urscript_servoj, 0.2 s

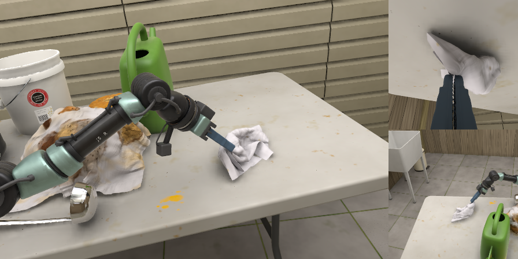R joints -47 -18 88 115 22 -71 -2, 393 -333 71, 57 -33 -75, 51 86 0, 2. Torso joints 571. Camera -149 -588 444, 75 47 -47, 47 -87 -12
servoj([-0.8198, -0.3211, 1.5306, 1.9994, 0.3799, -1.2467, -0.0378])
rq_move(250)
set_torso([0.571])

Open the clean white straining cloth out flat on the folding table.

servoj([-0.7531, -0.3203, 1.4754, 2.0074, 0.3900, -1.2605, -0.0534])
rq_move(246)
